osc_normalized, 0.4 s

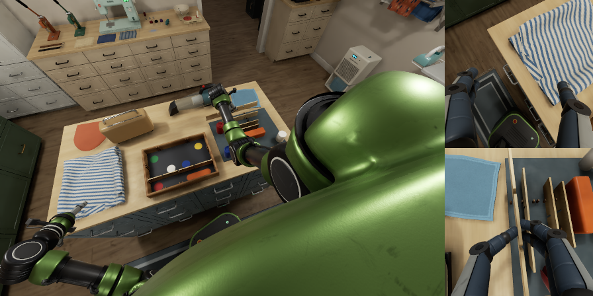R 639 -497 104, -23 -49 -84, -96 26 12, 0, tips 0 -8 144, 12 8 146, -12 7 146. L 467 433 157, 40 32 -86, 63 -77 1, 126, tips 0 75 145, 12 -74 147, -12 -74 147. Base. Head -34 60. Camera 91 -40 845, 41 -28 -87, -56 -83 0

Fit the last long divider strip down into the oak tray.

[-0.100, 0.598, 0.206, 0.009, 0.003, 0.007, 1.00, 0.000, 0.000, 0.000, 0.000, 0.000, 0.000, 0.000, 0.000, 0.000, 0.000, 0.000, 0.000, 0.000, 0.000, 0.000, -1.00, 0.000, 0.000, 0.000, 0.000, 0.000, 0.000, 0.000, 0.000, 0.000, 0.000, 0.000, 0.000, 0.000, 0.000]
